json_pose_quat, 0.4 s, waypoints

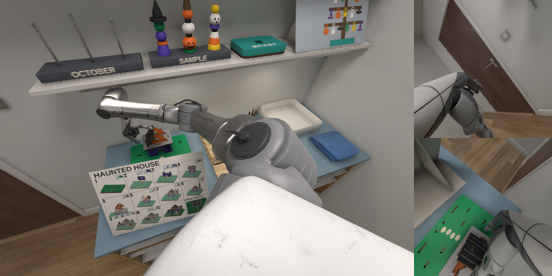R 674 -378 974, -40 -50 -77, 49 60 -64, 65, tips 10 -4 134, 16 107 136, 7 47 79, -11 43 70. L 521 355 1041, 46 0 -89, -89 0 -46, 104, tips 9 10 133, 25 -112 135, 6 -113 135, -11 -113 131. Base. Head -58 47. Camera 99 -66 1570, 36 -58 -73, -85 -53 0
{"right": {"position": [0.674, -0.378, 0.974], "rotation": [0.110, -0.314, -0.886, 0.322], "gripper": 0.065, "thumb": [0.010, -0.004, 0.134], "index": [0.016, 0.107, 0.136], "middle": [0.007, 0.047, 0.079], "ring": [-0.011, 0.043, 0.070]}, "left": {"position": [0.521, 0.355, 1.041], "rotation": [0.169, -0.685, 0.688, -0.169], "gripper": 0.104, "thumb": [0.009, 0.010, 0.133], "index": [0.025, -0.112, 0.135], "middle": [0.006, -0.113, 0.135], "ring": [-0.011, -0.113, 0.131]}, "base": [0.000, 0.000, 0.000], "head": [-1.014, 0.821]}

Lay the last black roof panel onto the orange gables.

{"right": {"position": [0.583, -0.325, 0.966], "rotation": [0.084, -0.321, -0.912, 0.240], "index": [0.016, 0.106, 0.136], "middle": [0.007, 0.047, 0.080], "ring": [-0.011, 0.043, 0.071]}, "left": {"position": [0.520, 0.355, 1.042], "rotation": [0.169, -0.685, 0.688, -0.168]}}
